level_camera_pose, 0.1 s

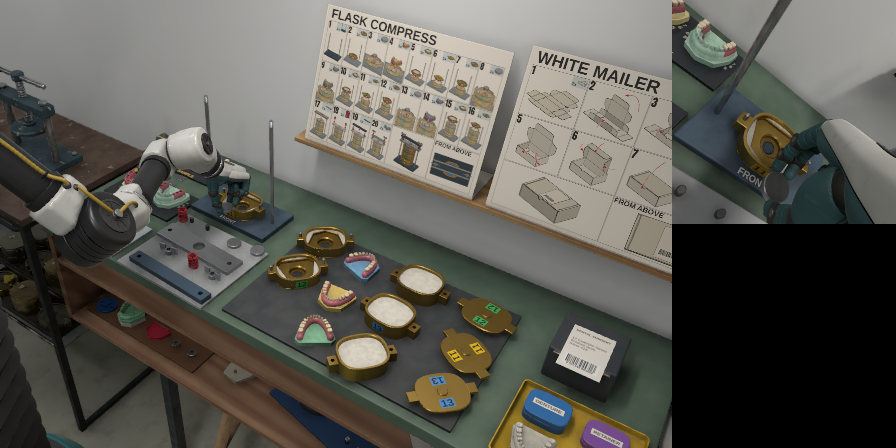R -206 860 1227, 1 100 -1, 55 0 84, 27, tips 15 25 125, 24 67 126, 7 67 125, -10 41 61, -21 40 55. Base. Camera 934, 3 59 80, 100 -5 0
R448715557501600499555500584027t500500500i500500500m500500500r500500500l500500500 B500500500

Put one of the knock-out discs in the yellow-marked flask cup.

R452715564500600500526500597012t501506499i499496499m500498499r500499500
